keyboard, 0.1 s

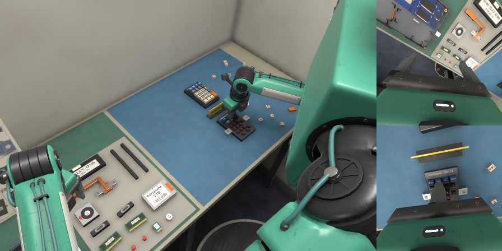R 224 898 829, -6 100 7, 73 0 68, 0. L -250 686 296, 0 100 0, 39 0 92, 110. Base. Camera 943, 4 76 65, 100 -6 0

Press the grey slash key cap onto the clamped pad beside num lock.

R> a1 f4
